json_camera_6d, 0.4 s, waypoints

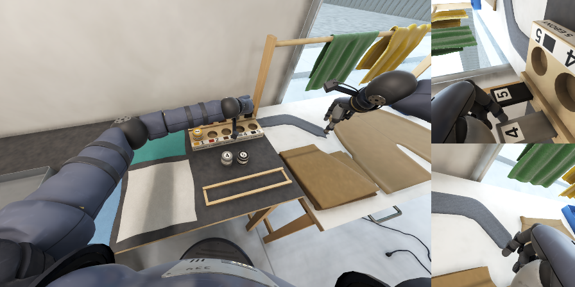R 412 -74 532, -1 64 77, 43 -69 58, 38, tips 15 10 124, 15 83 126, 6 44 74, -10 40 66, -22 39 60. L 111 -165 691, -19 -21 96, -97 17 -16, 25, tips 15 -15 125, 15 -66 126, 7 -44 68, -10 -41 60, -22 -40 55. Base. Head 5 50. Camera 1392, 0 -64 -77
{"right": {"position": [0.412, -0.074, 0.532], "rotation": [-0.905, -0.331, 0.268, 0.426, -0.692, 0.583], "gripper": 0.038, "thumb": [0.015, 0.010, 0.124], "index": [0.015, 0.083, 0.126], "middle": [0.006, 0.044, 0.074], "ring": [-0.010, 0.040, 0.066], "little": [-0.022, 0.039, 0.060]}, "left": {"position": [0.111, -0.165, 0.691], "rotation": [0.133, 0.961, 0.242, -0.972, 0.174, -0.155], "gripper": 0.025, "thumb": [0.015, -0.015, 0.125], "index": [0.015, -0.066, 0.126], "middle": [0.007, -0.044, 0.068], "ring": [-0.010, -0.041, 0.060], "little": [-0.022, -0.040, 0.055]}, "base": [0.000, 0.000, 0.000], "head": [0.086, 0.871]}

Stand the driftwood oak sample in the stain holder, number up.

{"right": {"position": [0.412, -0.074, 0.532], "rotation": [-0.905, -0.331, 0.268, 0.426, -0.692, 0.583], "gripper": 0.038, "thumb": [0.015, 0.010, 0.124], "index": [0.015, 0.083, 0.126], "middle": [0.006, 0.044, 0.074], "ring": [-0.010, 0.040, 0.066], "little": [-0.022, 0.039, 0.060]}, "left": {"position": [0.112, -0.159, 0.697], "rotation": [0.133, 0.961, 0.243, -0.973, 0.174, -0.155], "gripper": 0.010, "thumb": [0.015, -0.021, 0.124], "index": [0.016, -0.059, 0.124], "middle": [0.007, -0.044, 0.068], "ring": [-0.010, -0.041, 0.060], "little": [-0.021, -0.040, 0.054]}, "base": [0.000, 0.000, 0.000], "head": [0.088, 0.872]}
